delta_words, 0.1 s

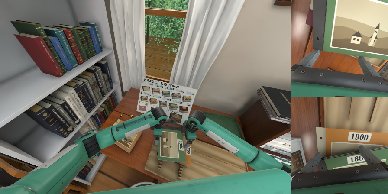R 269 693 317, -5 100 -2, -11 -3 -99, 110. L 90 696 338, 4 100 -3, -11 -3 -99, 110. Base. Head -6 45. Camera 775, 1 71 70, 100 -2 0

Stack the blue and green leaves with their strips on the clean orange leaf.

R left 44 up 3 away 13 ccw 8 tipleft 2 close 1 L left 29 up 5 near 11 ccw 8 tipright 2 B500500500 E500501
